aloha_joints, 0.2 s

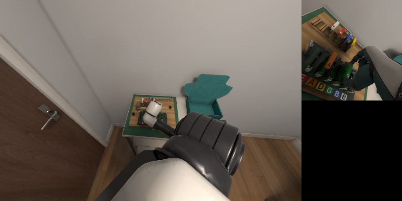R joints -17 23 118 -13 -85 59, 315 -404 104, -7 -6 -100, 62 -79 1, 28, tips 15 17 124, 15 75 125, 6 45 63, -10 42 56, -22 42 51. Torso joints 456. Base. Head -47 49. Camera 42 -62 753, 44 -48 -76, -74 -68 0
[-0.299, 0.399, 2.058, -0.231, -1.480, 1.036, 0.29, 0.015, 0.017, 0.124, 0.015, 0.075, 0.125, 0.006, 0.045, 0.063, -0.010, 0.042, 0.056, -0.022, 0.042, 0.051, 0.456, 0.000, 0.000, 0.000, -0.827, 0.862]

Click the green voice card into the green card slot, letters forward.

[-0.300, 0.390, 2.032, -0.240, -1.452, 1.039, 0.13, 0.016, 0.032, 0.122, 0.017, 0.061, 0.123, 0.006, 0.045, 0.063, -0.011, 0.042, 0.056, -0.021, 0.042, 0.052, 0.456, 0.000, 0.000, 0.000, -0.827, 0.861]
